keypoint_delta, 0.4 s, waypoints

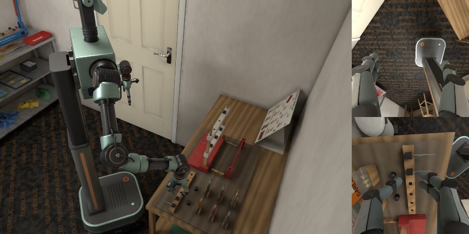R 71 1226 797, -1 100 1, -89 -1 46, 34, tips 0 -26 145, 12 25 147, -12 25 147. L -275 1143 1490, -2 100 4, 30 4 -95, 126, tips 0 75 145, 12 -74 147, -12 -74 147. Base. Camera 1329, 3 66 75, 100 -5 0

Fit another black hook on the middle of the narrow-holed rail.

R502549501495500501503500497t500500500i500500500m500500500 L500500500 B500500500
